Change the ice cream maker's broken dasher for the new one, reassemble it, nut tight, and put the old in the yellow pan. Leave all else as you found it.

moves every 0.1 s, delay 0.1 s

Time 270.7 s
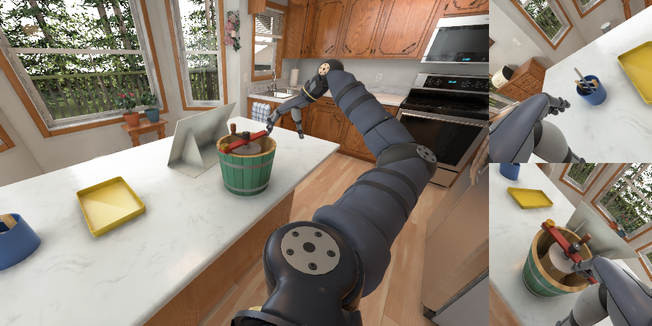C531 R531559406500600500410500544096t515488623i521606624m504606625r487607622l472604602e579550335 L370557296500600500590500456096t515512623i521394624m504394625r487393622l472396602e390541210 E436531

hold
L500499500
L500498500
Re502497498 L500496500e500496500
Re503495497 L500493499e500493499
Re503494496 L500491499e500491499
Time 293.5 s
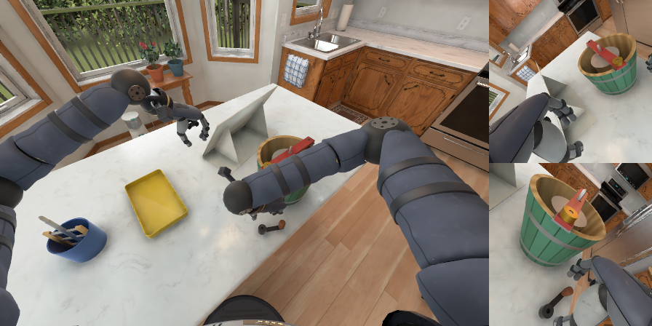C548 R511632324500600500582500557066t515506625i524585625m506588625r490540566l478540559e563561322 L456594362500600500426500433033t515477624i523429626m506429626r490460567l478461560e381568295 E498548

R502452517500508500500t500504500i500496500m500495500e495436494
R502453520500509500500t500503500m500496500e497443490
R503461525499511500500t500499500i500499500m500499500e496457490
R504473533499514500500t500506499i500497500m500496499r500500499l501500499e496477494
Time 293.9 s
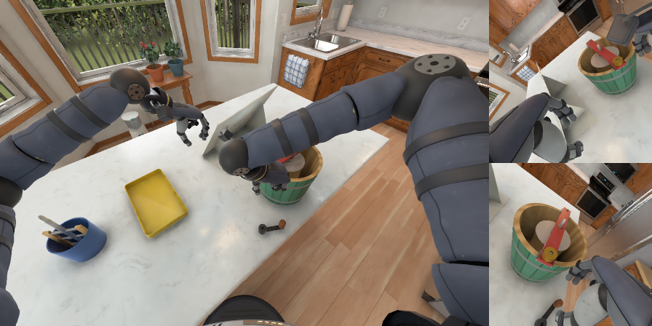C548 R512611332499600501589500546051t515513625i524579625m506580625r490540566l478540559e562533320 L456593362500600500426500433033t515477624i523429626m506429626r490460567l478461560e381567295 E498548

R505485538500516499500t500502500i500499500m500499500r501500500l501499500e494494499
R504493537500516499500t500507500i500496500m500496500r500500499l501500500e493504502
R503497530500513500500t500499500i500501500m500501500r500500501l500500501e493504502
R502498521500509500500m500501500
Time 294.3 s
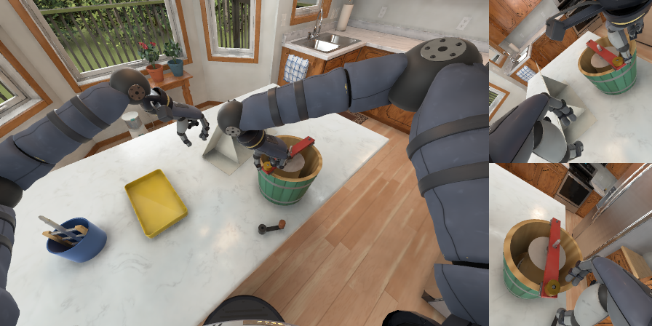C548 R513605347500600499597500524044t515518624i524576625m506577625r490540565l479539559e559528319 L456594362500600500426500433033t515477624i523429626m506429626r490460567l478461560e381567295 E498548

R502499511501506500500
R501500504
hold
hold
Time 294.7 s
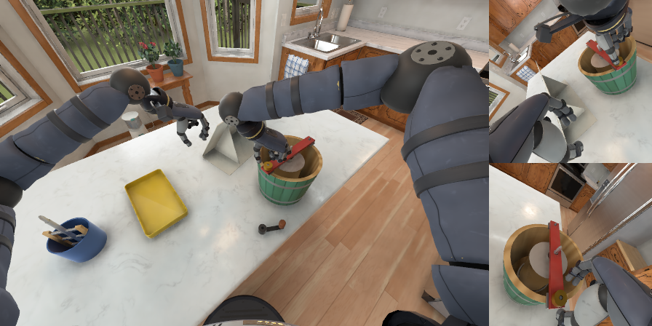C548 R514605352500600500599500517048t515515624i524578625m506578625r490540566l478539560e558530320 L456593362500600500426500433033t515477624i523429626m506429626r490460567l478461560e381567295 E498548

R500501500t500501500i500499500
R499508500t500505500i500495500m500495500
R499515500
R500516500t500505500i500495500
R500511500t500504500i500495500m500495500
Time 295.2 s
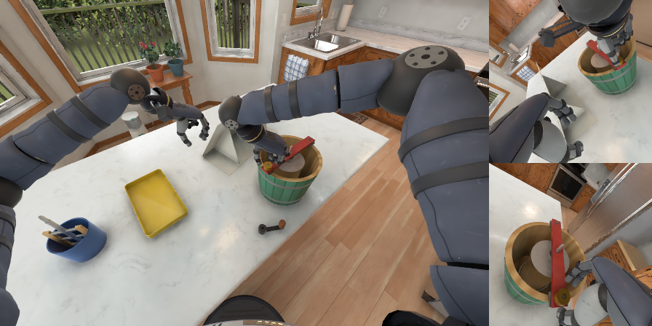C548 R513608352500600500598500517041t515519624i524574625m506575625r490540566l478539560e557532320 L456593362500600500426500433033t515477624i523429626m506429626r490460567l478461560e381567295 E498548

R500506500t500503500i500495500
Rt500503500i500495500m500495500
R500500499t500504500i500495500m500495500
Rt500504500i500495500m500495500
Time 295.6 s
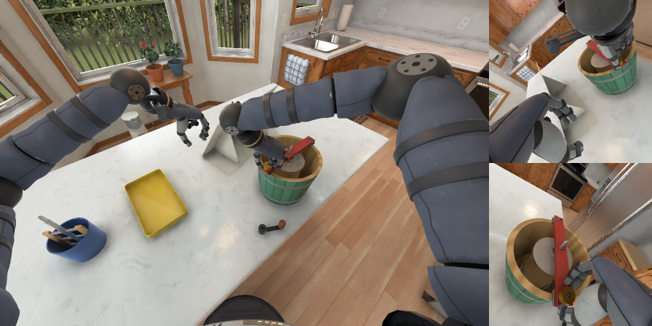C548 R513611352500600500598500517033t515522624i524569625m506570625r490540566l478539560e557533321 L456594362500600500426500433033t515477624i523429626m506429626r490460567l478461560e381567295 E498548

Rt500504500i500495500m500495500
Rt500504500i500501500m501500500
Rt500505499i499497499m500498499r500500499
Rt501515496i499493498m500494497r500500497l501500498
Rt502523492i498487496m499488495
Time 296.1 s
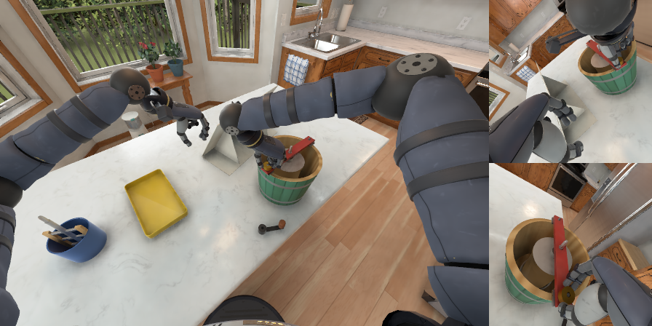C548 R513611352500600500598500517025t515526624i524566625m506566625r490540566l478539560e557533321 L456594362500600500426500433033t515477624i523429626m506429626r490460567l478461560e381567295 E498548

Rt502524492i498487496m499488495r500500497l501500497
Ri498486496m499487495r500500497
Rr500500497l501500497
R500499499500499500500t501516495i499491497m500491497r500500497
R500499499500497500500r500500497l500500498
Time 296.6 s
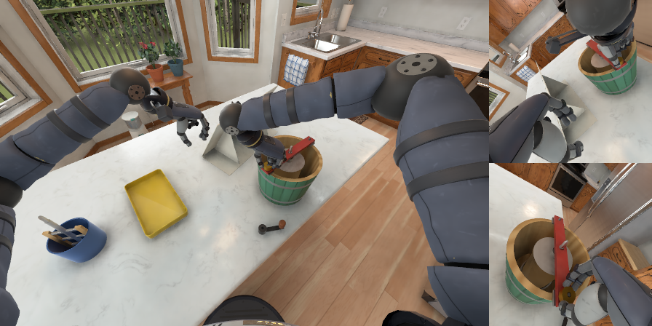C548 R513611352500600500598500517021t515528624i524564625m505565625r490540562l479539556e557533321 L456594362500600500426500433033t515477624i523429626m506429626r490460567l478461560e381567295 E498548

R500499499500493500500l500500498
R500499500500482500500r500501497l500500498
R500499500500471500500
R500500500500459500500i498492498l500501498e522487493
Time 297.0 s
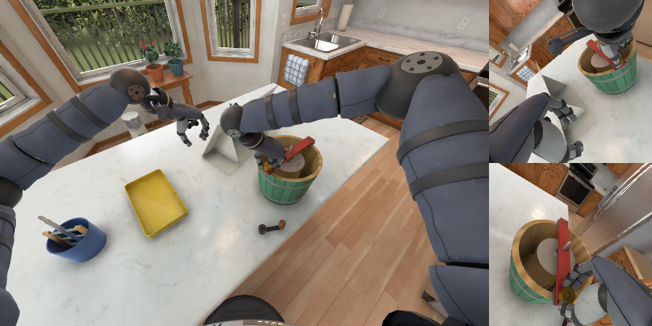C548 R513611352500600500597500526022t516528624i524564625m506565625r490540559l479539554e559532320 L456594362500600500426500433033t515477624i523429626m506429626r490460567l478461560e381567295 E498548

R501500500500450500500
R501499499500446500500t500518495i498491498m500491497r499501499e539488487
R501500500500446500500t500521494i499490497m500490496l500501499
R501500500500446501500t500523492i499488496m500489495r500502499e546496482
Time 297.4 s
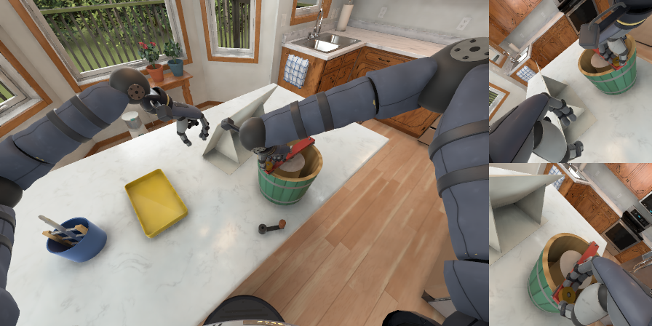C548 R513611352500600500561500579022t516527624i524564625m506565625r490541557l479540551e571527317 L456593362500600500426500433033t515477624i523429626m506429626r490460567l478461560e381567295 E498548

R501500500500446501500t500525491m500489495
R501500500500447500500l500501500e541501480
R501500500500450500500m500489496
R501500501500460501500e519494486
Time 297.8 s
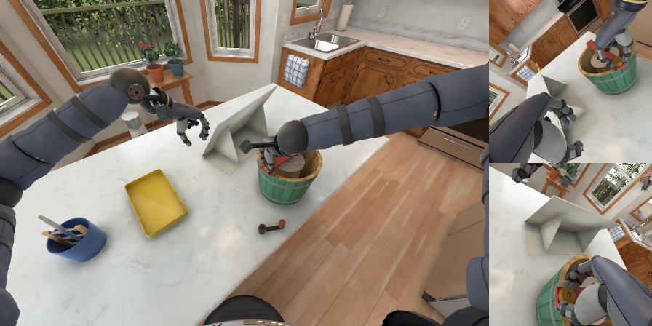C548 R513611352501600500476500597021t516528624i525563625m506565625r490543556l478541551e589527309 L456593362500600500426500433033t515477624i523429626m506429626r490460567l478461560e381567295 E498548

R501500501500471501500e505487491
R501500501499477501500
R501500501499478500500
R501500502500478500500e503502499
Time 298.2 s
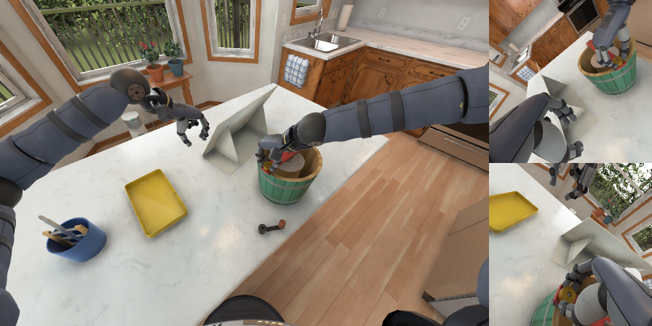C548 R513611351500600500432500573021t516528624i525563625m506565625r490543556l478542551e593523305 L456593362500600500426500433033t515477624i523429626m506429626r490460567l478461560e381567295 E498548

R501500502500478500500e513522501
R501500502500477500500
R501500502500475501500
R501500502500475500500
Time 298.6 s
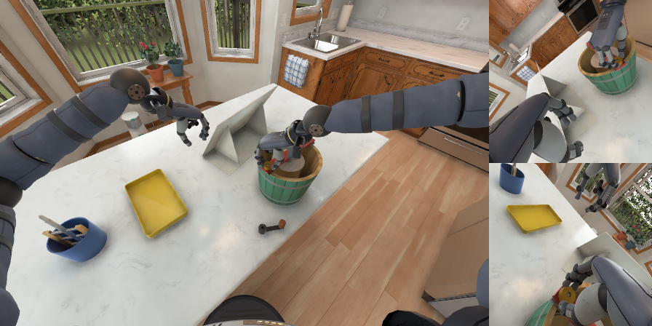C548 R513611352501600500412500547021t516528624i525563625m506565625r490543556l478542551e597529305 L456593362500600500426500433033t515477624i523429626m506429626r490460567l478461560e381567295 E498548

R500500502499471500500
R500500503499462500500e491531513
R500500503499455500500
R500500502500450500500e470521522
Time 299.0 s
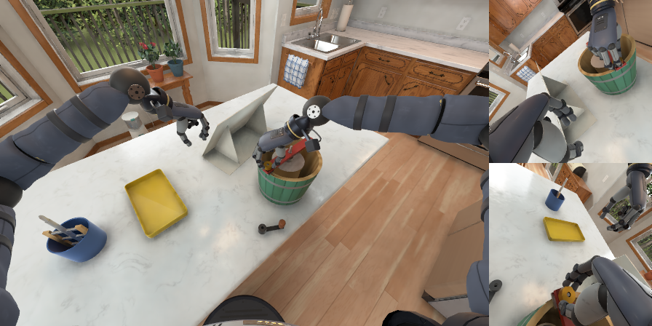C548 R513611352501600500400501503021t516528624i525563625m506565625r490543556l478542551e598543308 L456593362500600500426500433033t515477624i523429626m506429626r490460567l478461560e381567295 E498548

R500501502500447500500t499523492i497488496m500488495
R499500502499445500500e453510524
R499500502499445499500
R499500502500445499500e449504518
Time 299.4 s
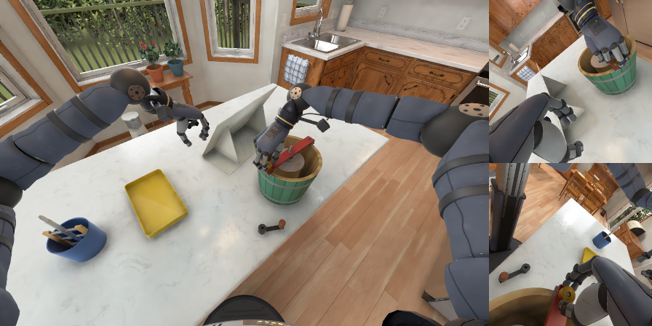C548 R514611352500600501420500441021t516528624i525563625m506565625r490543556l478542551e583550317 L456593362500600500426500433033t515477624i523429626m506429626r490460567l478461560e381567295 E498548

R498500502500447499500
R498500501499455499500e459497509
R498500501499466499500
R498500501500481499500
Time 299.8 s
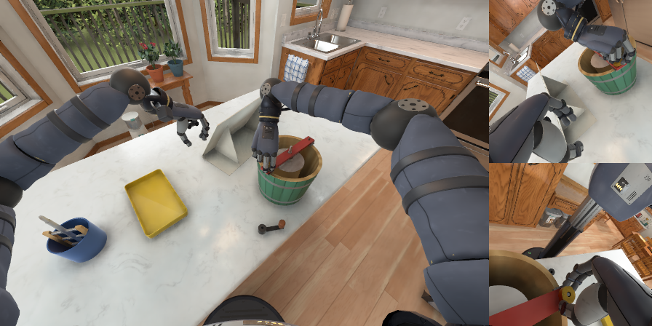C548 R514611352499600500492500400021t516528624i524563625m506565625r490543556l478542551e565551322 L456594362500600500426500433033t515477624i523429626m506429626r490460567l478461560e381567295 E498548

R498500501500493499500 L499500500
hold
hold
R498500500t499516495i498491497m500491496
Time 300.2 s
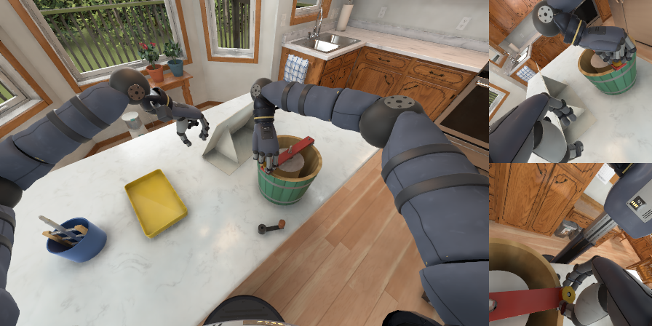C548 R513611352500600500510500400021t516528624i524563625m506565625r490543556l478542551e561550323 L456593362500600500426500433033t515477624i523429626m506429626r490460567l478461560e381567295 E498548

R498500500500503499500t500505499i499497499m500497499
R498500500500515500500t500499500i500501500m500501500
R499500500501529500500t500498500i500502500m500502500
R499501500500542500500t500497500i500503500m500503500e531500494
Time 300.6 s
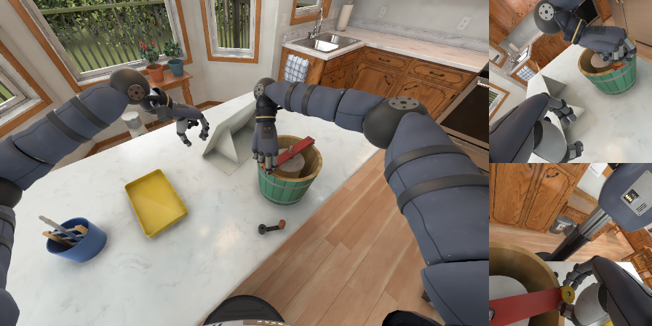C548 R514611352500600500495500400025t517527624i525566625m507567625r490543556l478542551e563551323 L456594362500600500426500433033t515477624i523429626m506429626r490460567l478461560e381567295 E498548

R500501500500551500500t500496500i500504500m500504500
R501500500500555500500t499496500i499505500m500504500r500498503l500499501
R501499500500556500500i499505500r500498506l501498505e551495479
R501499499500556501500i499502500r500499505l501497505
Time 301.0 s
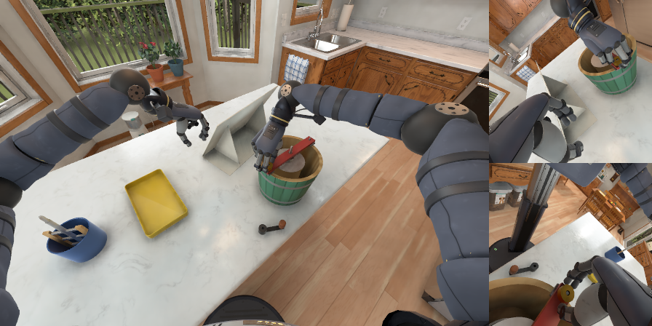C548 R513611352501600501429501430033t516523624i524571625m507571625r490542558l478541551e580551318 L456594362500600500426500433033t515477624i523429626m506429626r490460567l478461560e381567295 E498548

R500499499500555501500r500499503l501498505e542487476
R500499499499550501500r500500502l500499504
R500499499500546501500r500500502l500500503e521474482
R500500499500540500500r500500502
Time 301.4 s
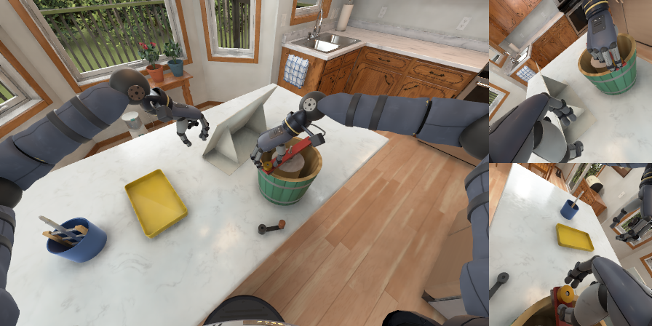C548 R513611352501600500400501500035t516522624i524572625m507572625r490541562l479539558e596546309 L456594362500600500426500433033t515477624i523429626m506429626r490460567l478461560e381567295 E498548

R499499499500530501500r500500502
R499500500500524501500r500500502e493468496
R500500500500522500500l500500501
R500499500500522499500
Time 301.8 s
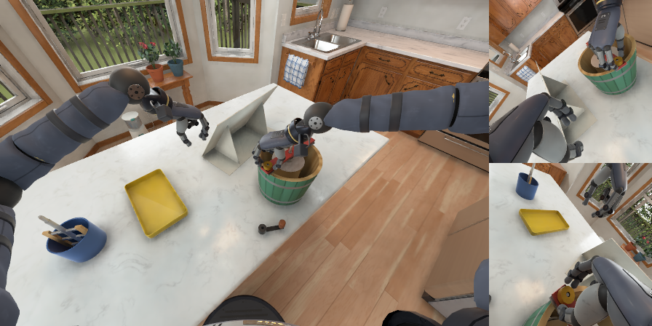C548 R513611352500600500410500543035t516522624i524572625m507572625r490541565l478539559e598533305 L456593362500600500426500433033t515477624i523429626m506429626r490460567l478461560e381567295 E498548

R500500499500521500500e482469498 L500500500
R500500499500521500500e491486499
R500500499500522500500r500499501e503506501
R500500500500523500500e509518503
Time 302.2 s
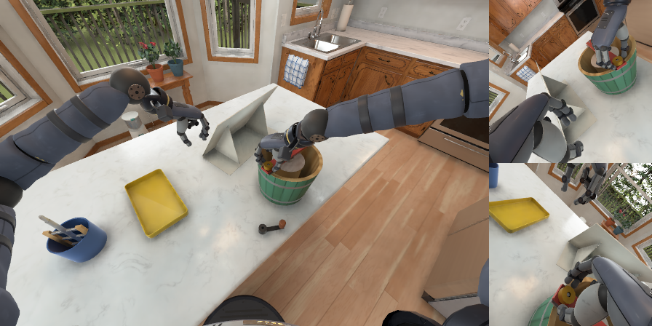C548 R514611352500600500427500569035t516522624i524572625m507572625r490541565l478539560e592520304 L456593362500600500426500433033t515477624i523429626m506429626r490460567l478461560e382567295 E498548

R501500501500523500500e509521504
R501500501500527500500
R499500500500539500500
R498499500500549500500e470501518
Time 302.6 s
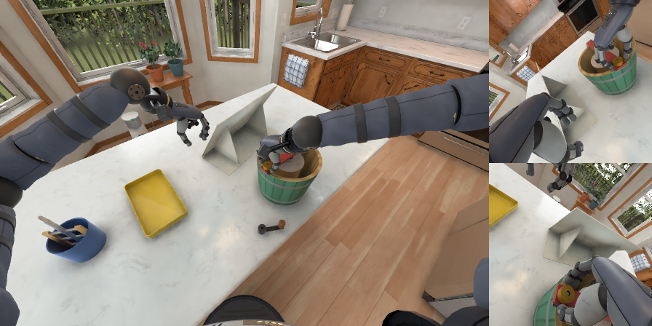C548 R514611352500600499460500592035t515522624i524572625m507572625r490540566l478539560e594528306 L456593362500600500426500433033t515477624i523429626m506429626r490460567l478461560e381567295 E498548

R498499500500553499500
R499499501500555499500e453499521
R500501500500556499500
R500501500500556499500e452507517
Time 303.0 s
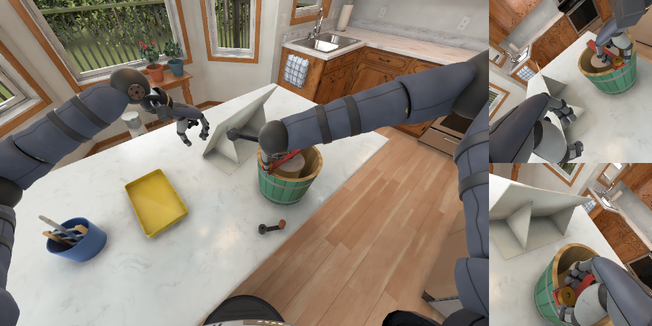C548 R514611352499600500537500593035t515522624i524572625m507572625r490540566l478539560e580528314 L456593362500600500426500433033t515477624i523429626m506429626r490460567l478461560e381567295 E498548

R500501499500555499500
R499500499499552500500e464511510
R499501499499545500500
R499500499499533500500
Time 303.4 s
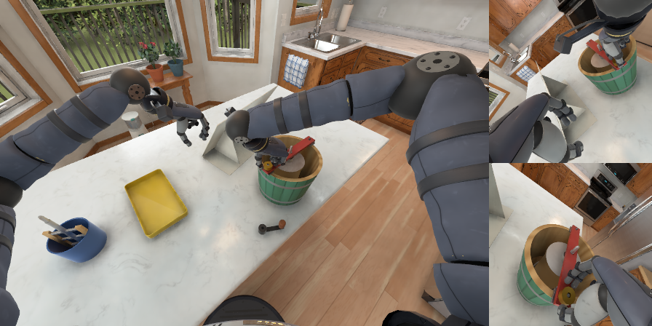C548 R513611352499600501592500539035t516522624i524572625m507572625r490540566l478539560e562532320 L456593362500600500426500433033t515477624i523429626m506429626r490460567l478461560e381567295 E498548

R501500499499517499500
hold
R500500499500500500500
hold
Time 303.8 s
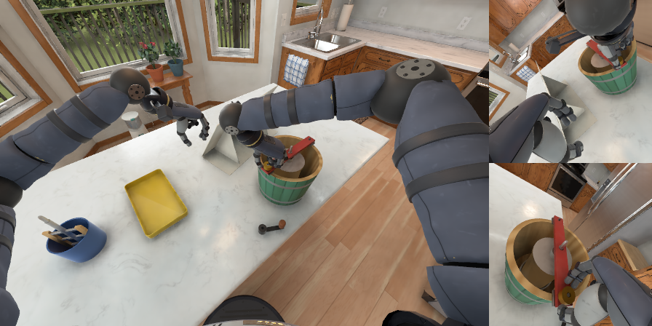C548 R514611352501600500598500518035t515522624i524572625m507572625r490540566l478539560e558535321 L456593362500600500426500433033t515477624i523429626m506429626r490460567l478461560e381567295 E498548

Rt499504500i500495500m500495500
R500499500
R501499499i500495500m500495500
Rt500503501i500495500m500495500
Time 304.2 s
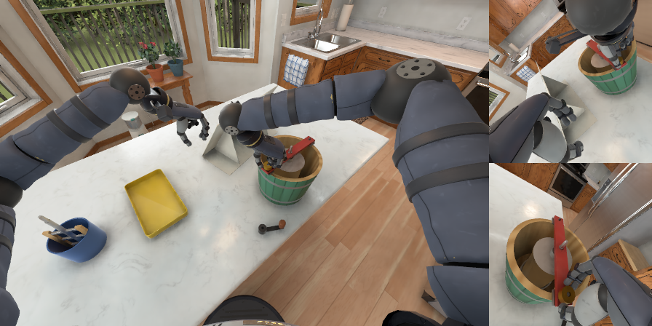C548 R513611352500600500598500518028t515525624i524568625m507568625r490540566l478539560e558535321 L456593362500600500426500433033t515477624i523429626m506429626r490460567l478461560e381567295 E498548

R500500499500499500500t500503501i500495500m500495500
Rt500499500i500494500m500499500
R499500500500498500500t501504499i500498499m500498499r500500499
R499500500500496500500t501510497i499496498m499495498r500500498l501500498
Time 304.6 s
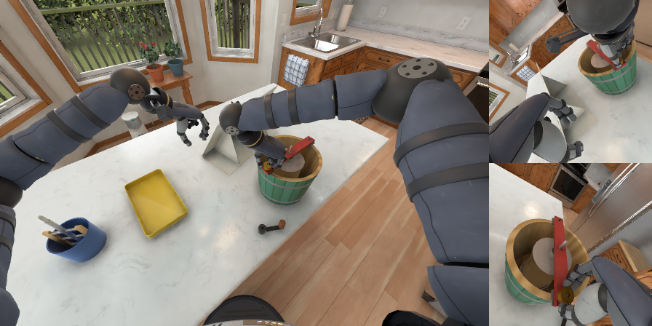C548 R514611352500600500598500519025t515525625i524565626m507565626r490540566l478539560e558535321 L456593362500600500426500433033t515477624i523429626m506429626r490460567l478461560e381567295 E498548

R499500500500491500500t501515496i499494497m499493497r500500497
R500500500500481500500i499493498r500500497l501501497
R500499500500469500500i499492498m500492497r500500497e516488495
R500499500500457501500r500500497l501500497
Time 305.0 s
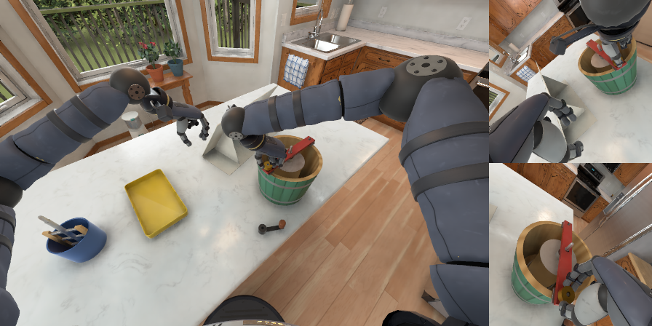C548 R514611351500600500594500534022t515528624i524565625m506565625r491540564l479539558e560534321 L456593362500600500426500433033t515477624i523429626m506429626r490460567l478461560e381567295 E498548

R500500500500449501500r500500497l500500498e535486489
R500499500500446500500r500500497l500500498
R500499499500446500500m500493498r499500497l500500498
R500500499500446500500e546498481
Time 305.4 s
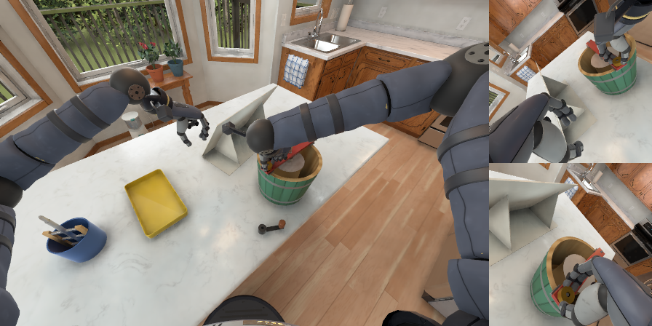C548 R513611352500600500540500592022t515527624i524564625m506565625r491540560l479540554e573529316 L456593362500600500426500433033t515477624i523429626m506429626r490460567l478461560e381567295 E498548

R500500499500447500500r500501498l500501498
R500500499500449501500e537501480
R500500499500452501500
R500500499500461501500t500513497r499501499l500501499e516493487
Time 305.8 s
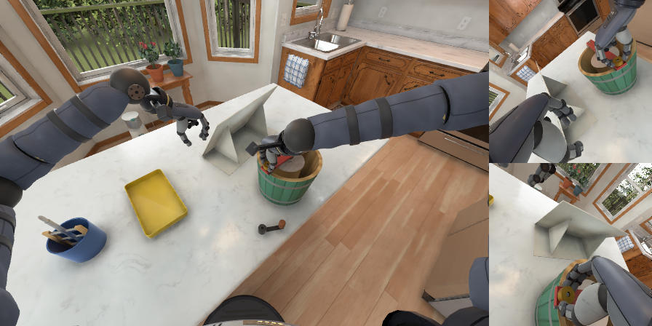C548 R513611351501600500472500596022t515527624i524564625m506565625r490540558l479541552e591528308 L456593362500600500426500433033t515477624i523429626m506429626r490460567l478461560e381567295 E498548

R500500499499471500500
R500500499499476500500e497487496
R500500499499477500500m500493497r500502499
R500500500500476500500e509512499
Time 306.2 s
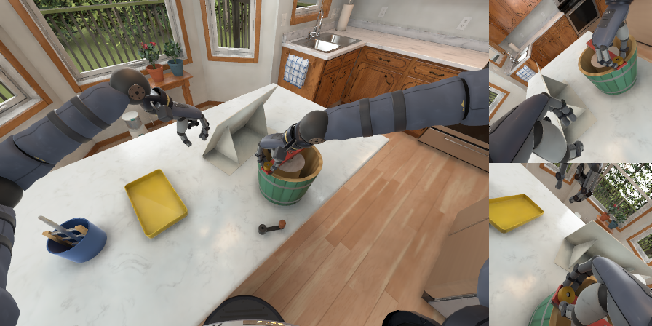C548 R514611351501600500427500568022t514527624i524564625m506565625r490541557l478542552e595524304 L456594362500600500426500433033t515477624i523429626m506429626r490460567l478461560e381567295 E498548

R501500500500475500500
R501500500500474501500
R501500500500474500500
R501500500500471500500
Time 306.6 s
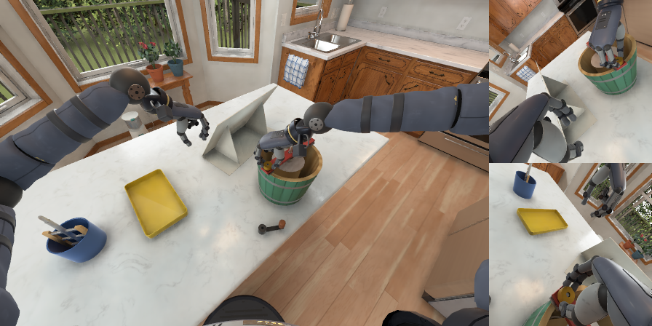C548 R513611351500600500407500537022t515527624i524564625m506565625r490543556l478542551e599533305 L456593362500600500426500433033t515477624i523429626m506429626r490460567l478461560e381567295 E498548

R500501500500464500500
R500500500500457500500e485527515
R500500500500451500500
R500501500500447500500e465515522
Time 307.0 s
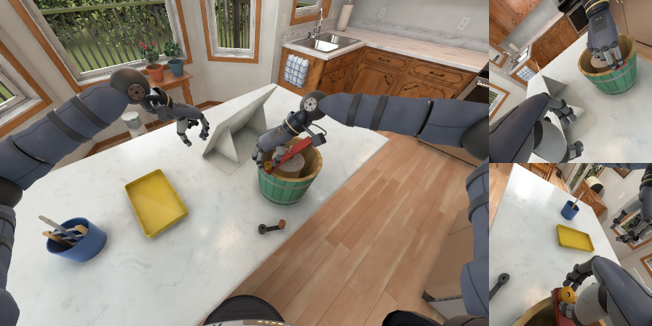C548 R513611351500600500402500482022t515527624i524564625m506565625r490543556l478542551e597546309 L456593362500600500426500433033t515477624i523429626m506429626r490460567l478461560e381567295 E498548

R500501500500446500500
R500501500500445500500e451505522
R500500500500445499500
R500500500501446499500
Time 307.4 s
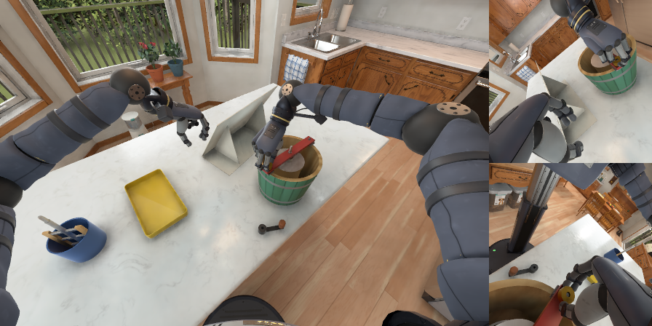C548 R513611351499600500437499423022t515527624i524564625m506564625r490543556l478542551e580551318 L456594362500600500426500433033t515477624i523429626m506429626r490460567l478461560e381567295 E498548

R500500500501452499500e460498510
R500500500500462499500
R500500500500477498500
R500500500501490499500
